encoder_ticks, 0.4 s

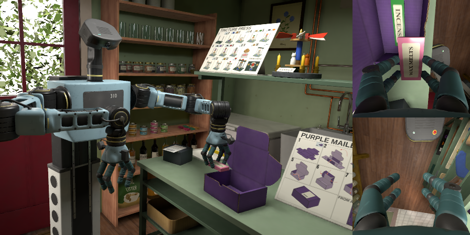R joints 89 53 -90 127 88 -90 -16, 374 -152 131, 0 0 -100, 0 100 0, 45, tips 18 -31 132, 19 31 131, -19 31 131, -19 -31 131. L joints 75 56 -72 99 83 -96 112, 488 269 129, -1 0 -100, -32 -95 1, 40, tips 19 28 130, 19 -29 131, -19 -28 131, -19 28 131. Torso joints 733. Base. Camera 1052 -709 518, -61 77 -18, 78 63 4
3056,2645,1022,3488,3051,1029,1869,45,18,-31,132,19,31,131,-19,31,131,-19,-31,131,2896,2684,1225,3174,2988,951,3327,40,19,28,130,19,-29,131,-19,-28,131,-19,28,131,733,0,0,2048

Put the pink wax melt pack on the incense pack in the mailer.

3057,2646,1024,3491,3053,1028,1871,45,18,-31,132,19,31,131,-19,30,131,-19,-30,131,2927,2554,1187,2936,2955,989,3209,25,19,15,127,19,-7,124,-19,-7,124,-19,7,124,732,0,0,2048
